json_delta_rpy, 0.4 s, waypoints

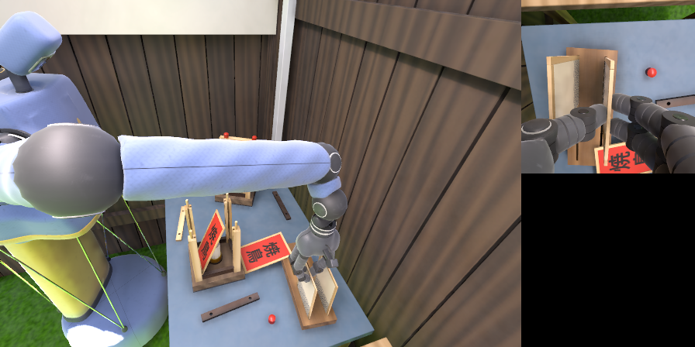R 907 -354 971, -1 -1 -100, -98 -19 1, 0, tips 0 -11 176, 15 10 178, -15 10 178. Base. Camera 735 -776 1626, 4 80 -60, 100 -1 5

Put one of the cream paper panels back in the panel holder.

{"arm": {"position": {"x": -0.5, "y": -0.3, "z": 30.7}, "thumb": {"thumb_x": 0.0, "thumb_y": 10.8, "thumb_z": -5.0}, "index": {"index_x": 0.0, "index_y": -8.3, "index_z": -3.2}, "middle": {"middle_x": 0.0, "middle_y": -8.2, "middle_z": -3.1}}, "base": {"forward": 0.0, "left": 0.1, "turn_left": 0.0}}
